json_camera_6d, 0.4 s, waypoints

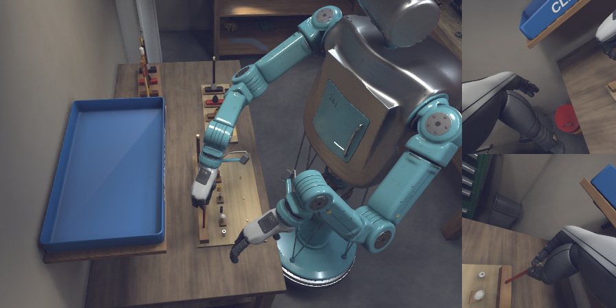R -79 149 1059, -4 63 77, -48 67 -57, 0, tips 15 35 124, 16 53 126, 7 44 66. L 60 222 871, -4 63 77, 90 -31 30, 96, tips 15 12 123, 21 -106 124, 4 -106 125. Base. Camera 1104, 4 -63 -77
{"right": {"position": [-0.079, 0.149, 1.059], "rotation": [0.875, 0.395, -0.279, -0.482, 0.665, -0.570], "gripper": 0.000, "thumb": [0.015, 0.035, 0.124], "index": [0.016, 0.053, 0.126], "middle": [0.007, 0.044, 0.066]}, "left": {"position": [0.060, 0.222, 0.871], "rotation": [-0.425, -0.709, 0.563, 0.904, -0.308, 0.295], "gripper": 0.096, "thumb": [0.015, 0.012, 0.123], "index": [0.021, -0.106, 0.124], "middle": [0.004, -0.106, 0.125]}, "base": [0.000, 0.000, 0.000]}

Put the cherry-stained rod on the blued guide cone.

{"right": {"position": [-0.078, 0.142, 1.050], "rotation": [0.875, 0.395, -0.279, -0.482, 0.666, -0.569], "gripper": 0.000, "thumb": [0.017, 0.040, 0.123], "index": [0.017, 0.048, 0.124], "middle": [0.007, 0.044, 0.066]}, "left": {"position": [0.060, 0.222, 0.871], "rotation": [-0.425, -0.709, 0.563, 0.904, -0.308, 0.295], "gripper": 0.096, "thumb": [0.015, 0.012, 0.123], "index": [0.021, -0.106, 0.124], "middle": [0.004, -0.106, 0.125]}, "base": [0.000, 0.000, 0.000]}
